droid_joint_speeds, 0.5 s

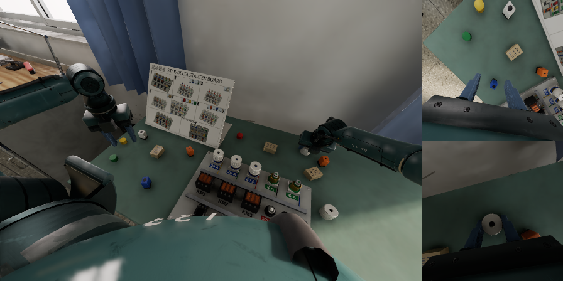R joints 80 15 -112 48 -100 44 45, 681 -163 25, 44 0 -90, -1 -100 0, 38. L joints 118 102 -118 121 85 -92 -119, 302 448 171, 2 -1 -100, 65 -76 2, 52. Torso joints 423. Base. Head 25 47. Camera 102 33 551, 62 29 -73, 42 -91 0

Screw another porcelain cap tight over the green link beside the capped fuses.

[0.06, 0.04, 0.00, 0.09, -0.01, 0.05, 0.03, 1.00, 0.00, 0.00, 0.00, 0.00, 0.00, 0.00, 0.00, 0.53, 0.000, 0.000, 0.000, 0.000, 0.00, 0.00]
